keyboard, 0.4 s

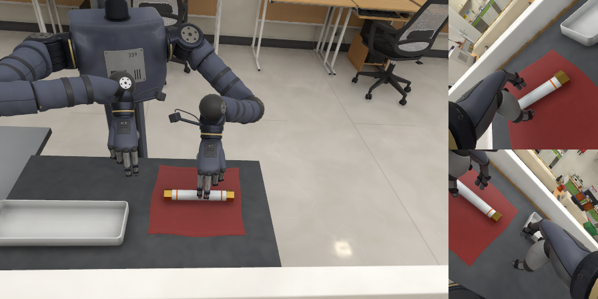R -202 656 679, 0 100 0, 17 0 -98, 57, tips 15 11 124, 24 83 126, 6 83 125, -10 40 66, -21 39 60. L 3 682 636, 0 100 0, -4 0 100, 58, tips 15 -10 124, 24 -83 125, 7 -83 125, -10 -40 66, -21 -39 60. Base. Camera 739, 6 65 76, 100 -9 0

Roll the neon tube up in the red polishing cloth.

R> d60 f22 w25 L> d62 f4 w62 e5 x1
